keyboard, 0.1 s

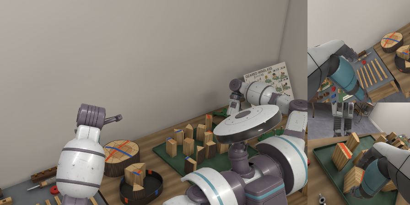R 476 1256 1784, 0 100 -2, -45 -1 -89, 62, tips 21 17 153, 30 99 155, 6 100 154. L -253 853 1063, 0 100 0, 52 0 -85, 119, tips 21 14 152, 30 -130 154, 6 -130 154. Base. Camera 1368, -1 52 86, 100 1 0

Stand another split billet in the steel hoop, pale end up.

R> r23 x15 thumb 0 1 0 index 0 -2 0
